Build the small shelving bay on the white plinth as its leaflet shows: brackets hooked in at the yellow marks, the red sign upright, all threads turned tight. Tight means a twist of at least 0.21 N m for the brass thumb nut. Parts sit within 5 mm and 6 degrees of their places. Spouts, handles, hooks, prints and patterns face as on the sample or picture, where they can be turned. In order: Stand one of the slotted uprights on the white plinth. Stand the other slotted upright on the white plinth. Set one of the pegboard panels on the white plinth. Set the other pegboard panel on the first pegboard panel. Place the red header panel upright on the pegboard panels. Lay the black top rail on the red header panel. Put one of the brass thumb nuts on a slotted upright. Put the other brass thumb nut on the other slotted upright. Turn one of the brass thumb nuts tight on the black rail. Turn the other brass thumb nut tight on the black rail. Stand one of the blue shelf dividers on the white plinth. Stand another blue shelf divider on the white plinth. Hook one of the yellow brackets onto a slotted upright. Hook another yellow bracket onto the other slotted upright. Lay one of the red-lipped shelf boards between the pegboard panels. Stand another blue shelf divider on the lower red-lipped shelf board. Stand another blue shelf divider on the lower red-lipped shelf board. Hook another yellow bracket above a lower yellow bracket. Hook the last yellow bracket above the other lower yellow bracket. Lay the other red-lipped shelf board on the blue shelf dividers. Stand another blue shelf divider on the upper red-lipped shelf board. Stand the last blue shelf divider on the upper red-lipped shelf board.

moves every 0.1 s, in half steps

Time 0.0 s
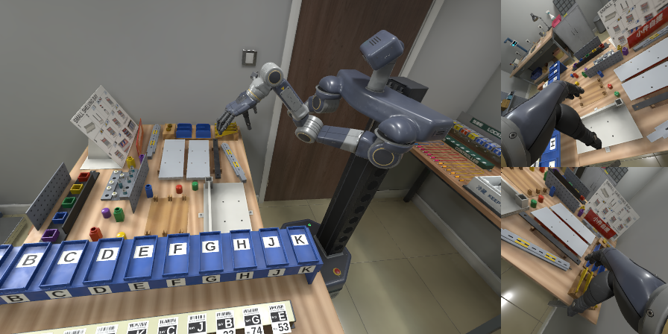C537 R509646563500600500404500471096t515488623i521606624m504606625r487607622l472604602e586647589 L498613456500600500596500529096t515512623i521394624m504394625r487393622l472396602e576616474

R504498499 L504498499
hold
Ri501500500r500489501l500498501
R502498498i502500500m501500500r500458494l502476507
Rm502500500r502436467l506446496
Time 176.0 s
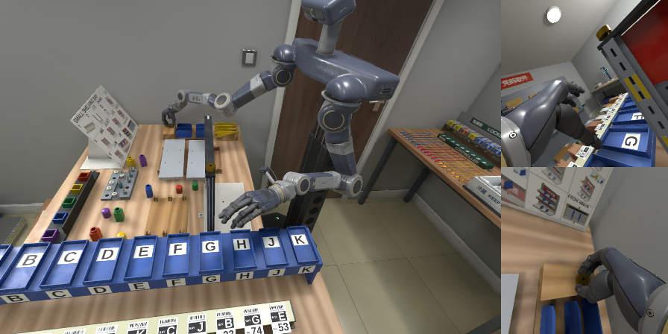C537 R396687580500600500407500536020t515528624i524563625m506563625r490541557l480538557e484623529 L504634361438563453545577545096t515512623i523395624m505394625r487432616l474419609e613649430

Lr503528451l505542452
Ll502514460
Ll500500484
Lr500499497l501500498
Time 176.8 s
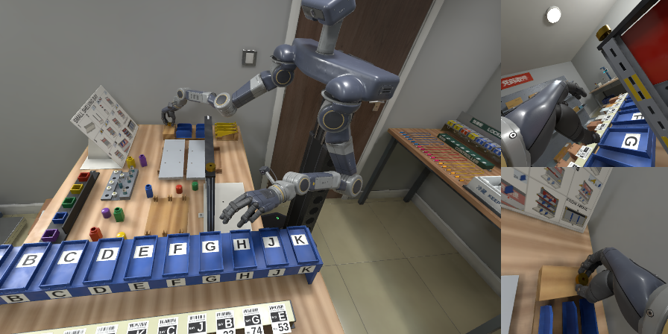C537 R396683580500600500406500535020t515528624i524563625m506563625r490541557l480538557e484622528 L504634361438563453545577544080t515501624i524409625m506405625r490459566l479461560e613649430

R494440471501480498500e489476482 L498500506501496502500t500487500i500512500m500512500
R492440456499470498500e487472482 L495500509501496502500t500487500i500513500m500512500
R493442446499464498500 L495502511501496502500t500488500i500505500m500512500
R494442442499462498500 L495502511501496502500t500496500i500504500m500505500
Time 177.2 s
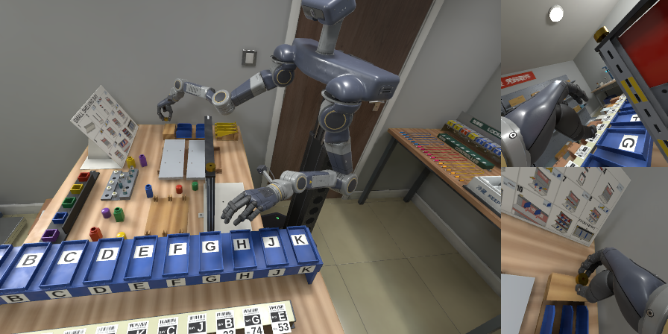C537 R394670571502600501401502515020t515528624i524563625m506563625r490541557l480538557e482618524 L503634363438562452542578546051t515487624i524422625m506419625r490459566l479461559e610651434

R498440441497464497500 L495502509501496502500t500497500m500505500
R503438438497464495500 L495502509501496502500t500500499m500501500
R505438439499464496500 L495504511501496502500t500491499i499505499m500506499r500500499l500499499
R507440440499464498500 L493504510501496502500t500498500i500502500m500502500r500501500l500499500
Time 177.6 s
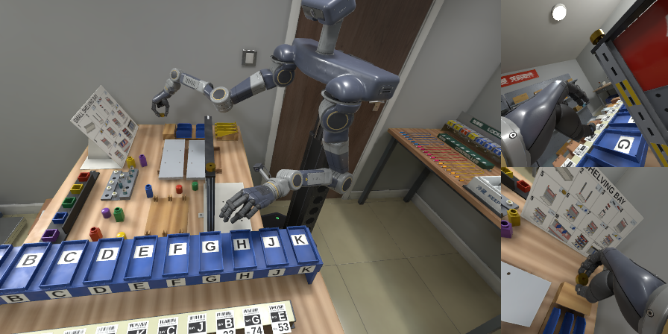C537 R394657558504600500401504487020t515528624i524563625m506563625r490541557l480538557e480613520 L501635365438561451539578548044t515483624i524424625m506424625r490459566l479461559e607652438

R508450450499470498500 L496502507501496502500t500492499i500504499m500505499r500500498l500500499
R509462463499480498500e493478490 L498500506t500503500i500498500m501498500r500500501l500500501
R506478479499488498500e496484493 L499500504
R504490493e496490499 Lt500504501l500500501
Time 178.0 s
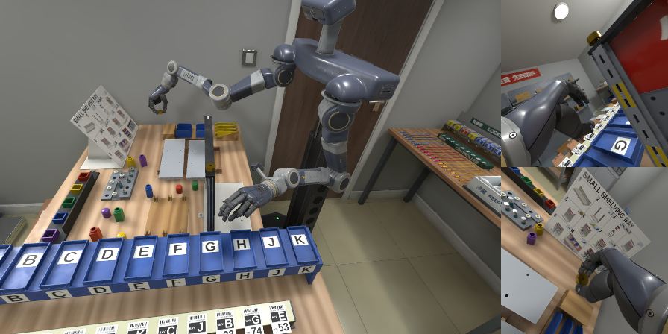C537 R395649549506600501405506471020t515528624i524563625m506563625r490541557l480538557e479609518 L500635366439561450538578549040t515481624i523425625m506425625r490460566l479461559e606652440

Lt500502501
R502498501
hold
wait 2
L504500499
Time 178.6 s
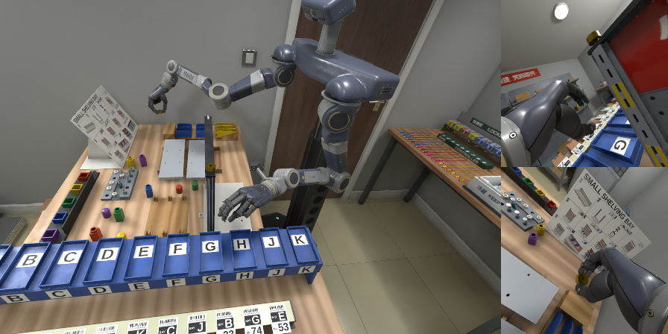C537 R395649549506600500405506470020t515528624i524563625m506563625r490541557l480538557e479608518 L500635366439561450538578549043t515483625i523424625m507424625r490460566l479461560e606652440

hold
L502500499
hold
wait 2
R504492501e500494500 L502492501e495494503
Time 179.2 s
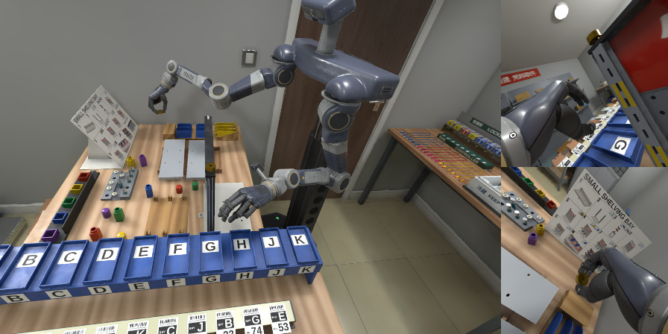C537 R395649549506600500405506470020t515528624i524563625m506563625r490541557l480538557e479608518 L500635366439561450538578549043t515483625i523424625m507424625r490460566l479461560e606652440

R504480501e500482500 L502480501e495482503
R502466499e500470500 L504468501e498470501
R502456499e499460502 L504458501e496464499
R502446501e498454501 L504450499e493462496
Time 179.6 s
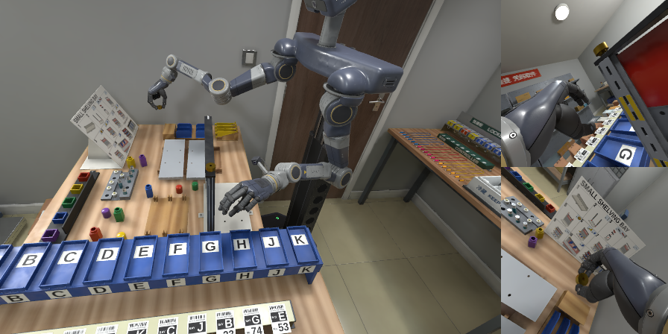C537 R396641549506600500405506470020t515528624i524563625m506563625r490541557l480538557e479602517 L500628366439561450538578549043t515483625i523424625m507424625r490460566l479461560e605647440

R502450501e498456501 L502452499e495462496
R502458501e499460502 L502458501e496462499
R502460501e500462500 L502460501e496462501
R504458501e500460500 L502458501e496462499
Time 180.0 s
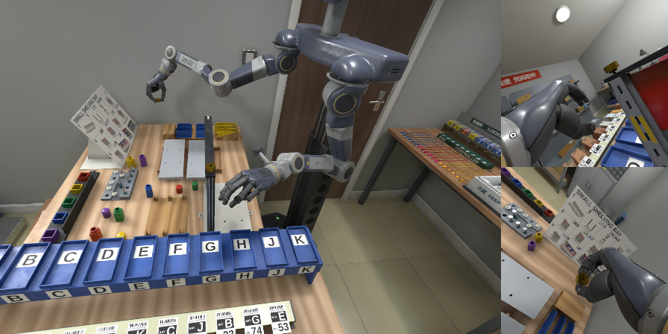C537 R395632549506600500405506470020t515528624i524563625m506563625r490541557l480538557e479593518 L500618366439561450538578549043t515483625i523424625m507424625r490460566l479461560e605638440

R504460501e500460500 L502462501e498460499
R502460499e499460502 L504462501e498460501
R502458499e499460502 L504460499e498460501
R502454501e499458502 L502456499e496460499
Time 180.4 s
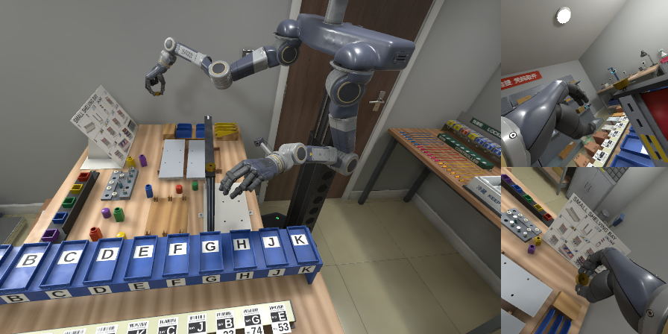C537 R396623549506600500405506470020t515528624i524563625m506563625r490541557l480538557e479584518 L500609365439561450538578549043t515483625i523424625m507424625r490460566l479461560e605629440

R502458501e499458502 L502460501e496460499
R502460501e500460500 L502462501e498460501
R504458499e500458500 L504458501e496460499
R504458499e500460500 L504458501e496460499
